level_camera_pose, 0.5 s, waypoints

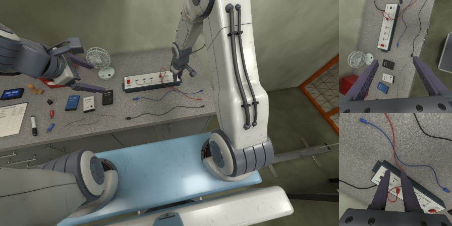R 43 592 546, -2 97 25, -75 15 -65, 23. L -241 344 321, 18 85 50, 48 37 -80, 80. Camera 726, 0 87 49, 100 0 0
R511648387498597525425515435023 L440586330518585550548537420080

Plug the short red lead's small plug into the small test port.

R524655381536593501459517410023
